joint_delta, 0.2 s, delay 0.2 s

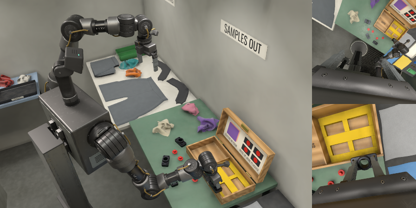R joints 14 4 30 101 -4 -100 -8, 491 -463 110, 24 -8 -97, -31 -95 0, 39. L joints 160 -14 -137 75 -26 81 -161, 456 -38 681, 0 0 -100, 0 -100 0, 110. Torso joints 926. Base. Camera -250 -1035 1376, 47 64 -61, 76 -64 -9

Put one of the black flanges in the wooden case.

R595554467336506560521487 L501501501503500499500500
